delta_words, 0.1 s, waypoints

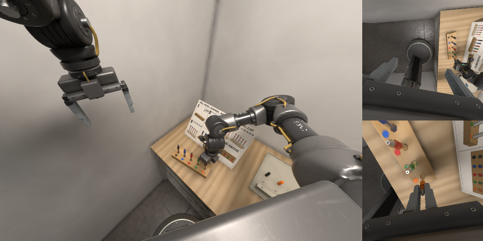R 148 665 305, -1 100 0, 77 1 64, 11. L -208 244 259, 4 100 -8, 88 0 48, 110. Base. Camera 786, 0 72 69, 100 0 0

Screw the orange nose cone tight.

R right 0 tipaway 0 close 3 L right 0 B500500500
